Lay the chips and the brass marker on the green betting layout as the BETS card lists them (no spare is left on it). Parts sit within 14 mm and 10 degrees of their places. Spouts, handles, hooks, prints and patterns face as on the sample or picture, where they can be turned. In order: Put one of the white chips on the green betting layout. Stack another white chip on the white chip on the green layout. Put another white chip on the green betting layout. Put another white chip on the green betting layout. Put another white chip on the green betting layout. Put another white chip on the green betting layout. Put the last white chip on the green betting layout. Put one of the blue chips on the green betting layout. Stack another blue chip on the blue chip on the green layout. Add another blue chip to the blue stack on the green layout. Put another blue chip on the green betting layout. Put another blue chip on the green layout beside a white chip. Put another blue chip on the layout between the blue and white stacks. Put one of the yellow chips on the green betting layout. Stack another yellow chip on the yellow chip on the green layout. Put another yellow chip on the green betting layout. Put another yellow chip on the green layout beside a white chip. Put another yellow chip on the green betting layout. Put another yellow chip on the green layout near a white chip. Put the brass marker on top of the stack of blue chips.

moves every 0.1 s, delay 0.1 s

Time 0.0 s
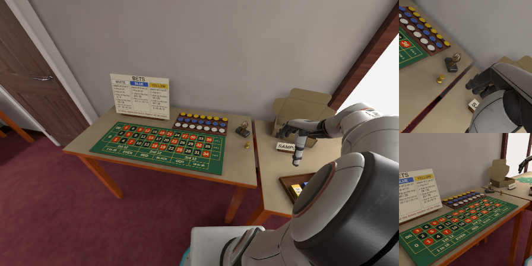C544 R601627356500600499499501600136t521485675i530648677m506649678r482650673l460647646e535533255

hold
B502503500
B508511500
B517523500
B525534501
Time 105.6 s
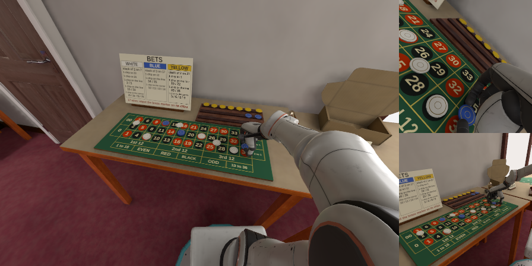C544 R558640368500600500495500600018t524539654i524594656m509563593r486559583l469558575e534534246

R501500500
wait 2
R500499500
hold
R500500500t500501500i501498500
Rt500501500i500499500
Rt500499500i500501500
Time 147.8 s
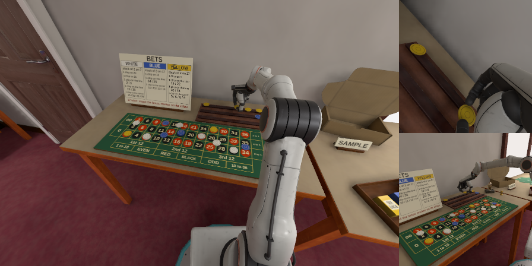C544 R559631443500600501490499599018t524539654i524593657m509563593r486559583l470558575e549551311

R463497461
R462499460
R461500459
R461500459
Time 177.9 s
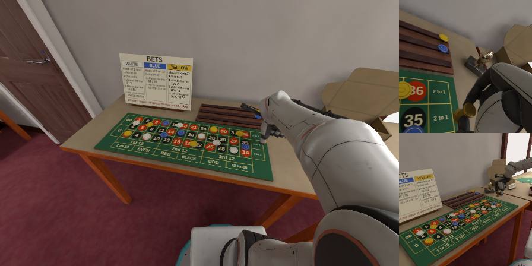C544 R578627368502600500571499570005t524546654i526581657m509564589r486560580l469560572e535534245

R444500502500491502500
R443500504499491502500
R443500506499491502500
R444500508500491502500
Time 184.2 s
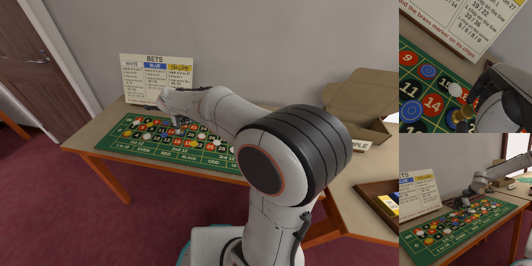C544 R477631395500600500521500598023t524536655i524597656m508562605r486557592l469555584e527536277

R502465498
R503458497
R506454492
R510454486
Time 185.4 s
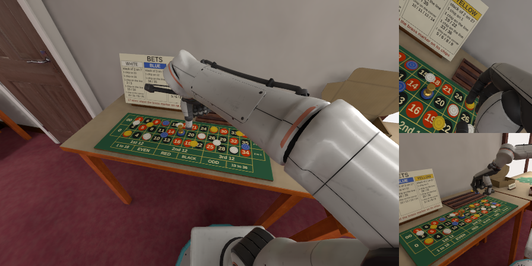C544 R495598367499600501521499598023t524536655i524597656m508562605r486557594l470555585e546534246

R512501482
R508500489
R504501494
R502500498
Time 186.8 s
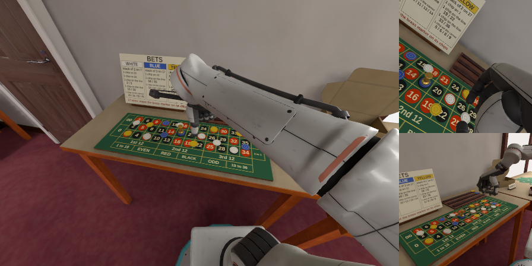C544 R499599360500600500521500598023t524536655i524597656m508562605r486557594l470555585e551536238

hold
hold
hold
hold
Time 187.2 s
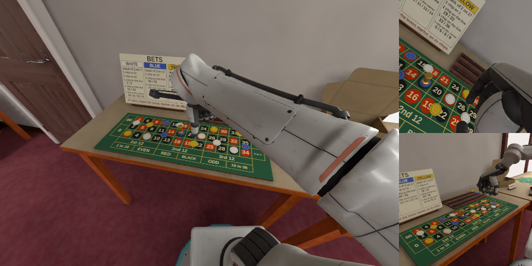C544 R499599360500600500521500598023t524536655i524597656m508562605r486557594l470555585e551536238

hold
hold
hold
hold
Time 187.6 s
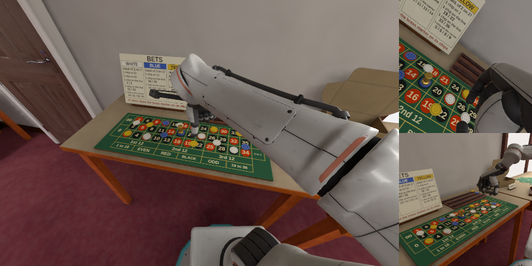C544 R499599360500600500521500598023t524536655i524597656m508562605r486557594l470555585e551536238

done
